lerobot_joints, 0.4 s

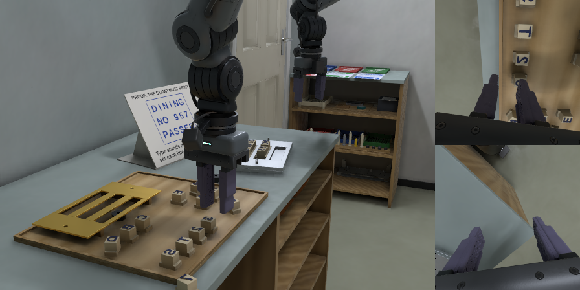R joints 33 70 -72 127 -69 -35 -7, 249 -309 113, 0 0 -100, -59 -81 0, 74. L joints 64 92 -120 114 -36 -18 3, 198 482 71, 0 0 -100, 99 -15 0, 29. Torso joints 578. Base. Camera -116 1145 382, 41 -87 -28, -91 -42 -1
{"right_j1.pos": 33.1, "right_j2.pos": 70.3, "right_j3.pos": -71.9, "right_j4.pos": 127.0, "right_j5.pos": -69.0, "right_j6.pos": -35.1, "right_j7.pos": -7.1, "right_grip.pos": 79, "left_j1.pos": 64.5, "left_j2.pos": 91.9, "left_j3.pos": -120.4, "left_j4.pos": 113.8, "left_j5.pos": -36.1, "left_j6.pos": -18.5, "left_j7.pos": 3.2, "left_grip.pos": 31, "t1.pos": 578.1, "forward.pos": 0.0, "left.pos": 0.0, "turn_left.pos": 0.0}

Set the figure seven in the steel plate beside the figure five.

{"right_j1.pos": 33.1, "right_j2.pos": 70.3, "right_j3.pos": -71.9, "right_j4.pos": 127.0, "right_j5.pos": -69.1, "right_j6.pos": -35.2, "right_j7.pos": -7.1, "right_grip.pos": 79, "left_j1.pos": 61.4, "left_j2.pos": 96.9, "left_j3.pos": -118.0, "left_j4.pos": 99.6, "left_j5.pos": -33.6, "left_j6.pos": -4.5, "left_j7.pos": -14.3, "left_grip.pos": 31, "t1.pos": 578.1, "forward.pos": -0.1, "left.pos": 0.1, "turn_left.pos": 0.0}
